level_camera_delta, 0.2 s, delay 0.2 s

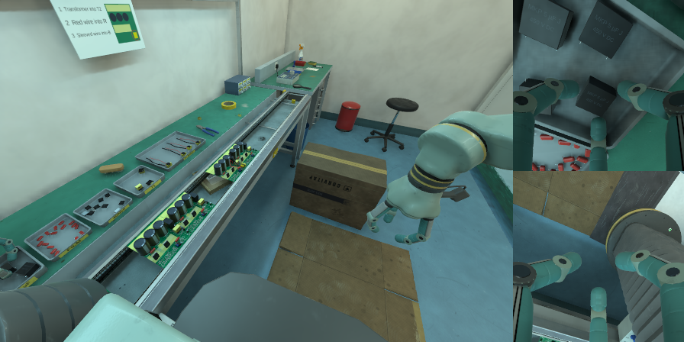R 318 396 262, 0 100 1, -48 1 -88, 41, tips 0 -28 146, 25 14 147, -25 14 146. L -720 577 237, 0 100 0, -83 0 -56, 45, tips 0 30 146, 27 -15 147, -26 -15 147. Base. Head 22 42. Camera 674, 1 65 76, 100 -1 0

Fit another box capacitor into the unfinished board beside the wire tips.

R500500500500500500499t500500500i500500500m500500500 L499507500500500500499t500500500i500500500m500500500 B500500500 E500500
